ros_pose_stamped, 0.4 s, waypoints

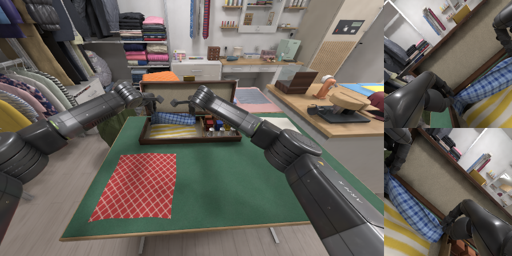R 742 -38 899, 29 0 -96, 95 11 29, 0, tips 14 40 125, 24 48 125, 6 52 125, -10 43 56, -22 42 51. L 746 166 913, 29 0 -96, -95 11 -29, 0, tips 15 -39 125, 23 -52 126, 2 -47 125, -10 -43 56, -22 -42 51. Base. Head -3 30. Camera 172 -4 1269, 77 -4 -64, -5 -100 1
right_pose: {position: {x: 0.7424, y: -0.0380, z: 0.8991}, orientation: {x: 0.660, y: 0.737, z: 0.098, w: 0.110}}
right_gripper: {position: 0.0000}
right_thumb: {thumb_x: 0.0140, thumb_y: 0.0398, thumb_z: 0.1249}
right_index: {index_x: 0.0244, index_y: 0.0479, index_z: 0.1250}
right_middle: {middle_x: 0.0063, middle_y: 0.0516, middle_z: 0.1246}
right_ring: {ring_x: -0.0101, ring_y: 0.0426, ring_z: 0.0561}
right_little: {little_x: -0.0218, little_y: 0.0419, little_z: 0.0507}
left_pose: {position: {x: 0.7460, y: 0.1661, z: 0.9131}, orientation: {x: -0.661, y: 0.735, z: -0.100, w: 0.110}}
left_gripper: {position: 0.0000}
left_thumb: {thumb_x: 0.0149, thumb_y: -0.0391, thumb_z: 0.1249}
left_index: {index_x: 0.0226, index_y: -0.0516, index_z: 0.1257}
left_middle: {middle_x: 0.0025, middle_y: -0.0472, middle_z: 0.1251}
left_ring: {ring_x: -0.0097, ring_y: -0.0431, ring_z: 0.0559}
left_little: {little_x: -0.0217, little_y: -0.0422, little_z: 0.0511}
base: {forward: 0.0000, left: 0.0000, turn_left: 0.000}
head: {pan: -0.051, tilt: 0.524}

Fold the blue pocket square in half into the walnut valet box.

right_pose: {position: {x: 0.7324, y: -0.0375, z: 0.8911}, orientation: {x: 0.661, y: 0.739, z: 0.086, w: 0.096}}
right_gripper: {position: 0.0004}
right_thumb: {thumb_x: 0.0174, thumb_y: 0.0626, thumb_z: 0.1158}
right_index: {index_x: 0.0202, index_y: 0.0373, index_z: 0.1204}
right_middle: {middle_x: 0.0054, middle_y: 0.0432, middle_z: 0.1202}
right_ring: {ring_x: -0.0102, ring_y: 0.0428, ring_z: 0.0560}
right_little: {little_x: -0.0215, little_y: 0.0419, little_z: 0.0506}
left_pose: {position: {x: 0.7341, y: 0.1667, z: 0.9031}, orientation: {x: -0.662, y: 0.737, z: -0.089, w: 0.099}}
left_thumb: {thumb_x: 0.0174, thumb_y: -0.0623, thumb_z: 0.1154}
left_index: {index_x: 0.0205, index_y: -0.0411, index_z: 0.1214}
left_middle: {middle_x: 0.0054, middle_y: -0.0377, middle_z: 0.1193}
left_ring: {ring_x: -0.0098, ring_y: -0.0433, ring_z: 0.0557}
left_little: {little_x: -0.0214, little_y: -0.0422, little_z: 0.0511}
base: {forward: 0.0004, left: -0.0007, turn_left: 0.001}
